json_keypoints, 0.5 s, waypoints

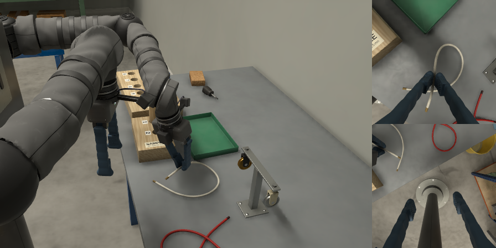R 400 -115 1067, 0 0 -100, -5 -100 0, 84. L 570 38 921, 23 10 -97, 79 -60 12, 4. Camera 554 -746 1556, 2 84 -54, 100 -1 2
{"right": {"points": [399.6, -115.3, 1186.7, 402.3, -63.1, 1066.8, 396.9, -166.9, 1066.6]}, "left": {"points": [542.5, 25.7, 1036.7, 579.5, 30.7, 922.1, 560.6, 45.2, 919.1]}}

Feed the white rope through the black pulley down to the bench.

{"right": {"points": [454.1, -101.4, 1158.6, 479.2, -35.8, 1049.3, 481.4, -134.5, 1036.0]}, "left": {"points": [618.6, 85.5, 1062.8, 676.6, 50.0, 963.4, 664.3, 63.1, 953.6]}}
